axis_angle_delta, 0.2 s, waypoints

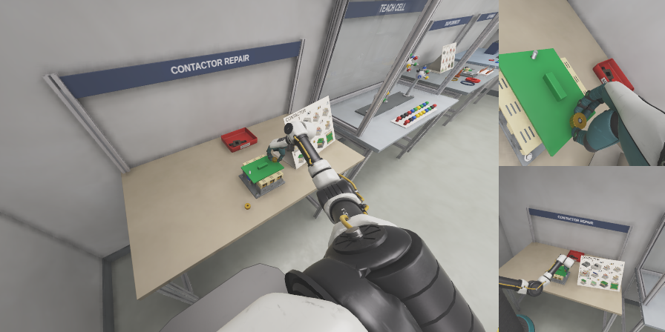R 520 -482 119, 0 0 -100, 88 47 0, 20, tips 14 30 124, 24 65 125, 6 65 125, -10 43 56, -22 42 50. Base. Head -32 46. Camera 61 -48 708, 59 -36 -72, -52 -85 0

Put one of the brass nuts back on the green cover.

position: -0.1 0.1 0.0; rotation: 0.00 0.00 -1.00 23.0; gripper: 0.5; thumb: 0.3 1.7 -0.5; index: -0.2 -0.9 -0.2; middle: 0.0 -0.7 -0.3; ring: 0.0 0.0 0.0; little: 0.1 0.0 0.0
base: 0.0 0.0 0.0
